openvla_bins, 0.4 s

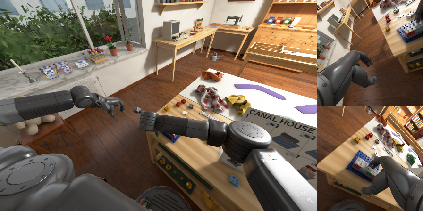R 24 135 598, 1 71 71, 68 -52 51, 74, tips 15 3 125, 24 92 126, 6 92 125, -10 40 66, -22 39 60. L -236 44 617, 2 71 71, -50 62 -61, 42, tips 15 -18 124, 24 -75 125, 7 -75 126, -10 -41 66, -21 -39 60. Base. Head 25 42. Camera 593, -2 -71 -70

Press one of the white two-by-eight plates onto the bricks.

127 139 136 123 125 131 202 128 128 128 128 128 128 128 128 128 128 128 128 128 128 128 128 128 127 128 128 128 112 128 128 128 128 128 128 128 128 128 128 128 128 128 128 128 128 128 128 128 128
